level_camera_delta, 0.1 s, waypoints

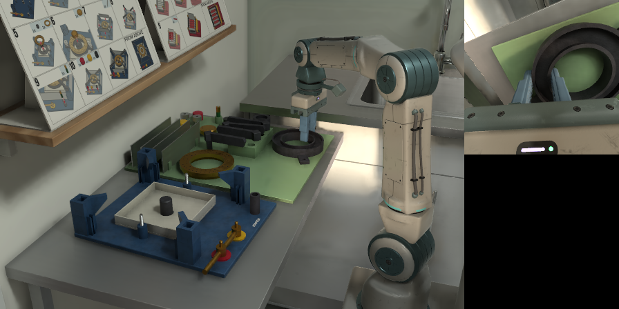R 195 599 1360, 0 100 0, -59 0 -81, 26. Base. Camera 623, 0 43 90, 100 1 0

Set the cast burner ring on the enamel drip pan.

R500488499500501501490 B500500500
